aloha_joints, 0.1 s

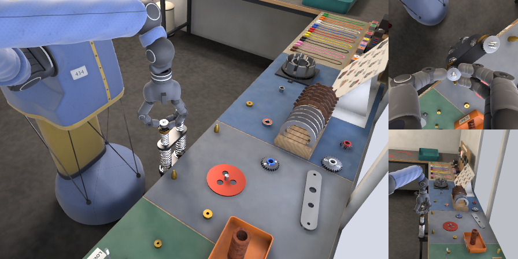R joints 135 32 -112 117 -76 34 127, 636 -113 145, 0 0 -100, 71 70 0, 20, tips 0 -23 159, 15 19 160, -15 20 161. Torso joints 461. Base. Camera 1088 -664 782, -38 63 -68, 84 54 3
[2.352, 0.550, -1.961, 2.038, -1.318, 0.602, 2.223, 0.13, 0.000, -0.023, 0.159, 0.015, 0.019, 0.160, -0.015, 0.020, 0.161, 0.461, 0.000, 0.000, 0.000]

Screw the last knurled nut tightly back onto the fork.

[2.334, 0.558, -1.935, 2.037, -1.341, 0.595, 2.624, 0.03, 0.000, -0.018, 0.156, 0.015, 0.013, 0.158, -0.015, 0.012, 0.158, 0.460, 0.000, 0.000, 0.000]
